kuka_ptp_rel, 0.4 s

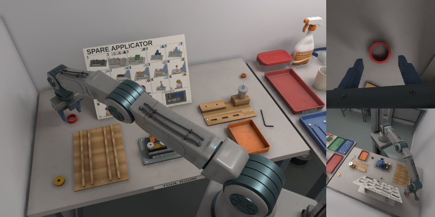R joints 9 75 -8 35 7 60 6, 800 -158 849, 16 -6 -99, -34 -94 0, 61. Torso joints 539. Base. Camera 102 371 1677, 31 -62 -72, -90 -43 -2

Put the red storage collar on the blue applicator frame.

PTP_REL {A1 -6.68, A2 -2.27, A3 -9.28, A4 7.54, A5 0.55, A6 -7.90, A7 28.68}
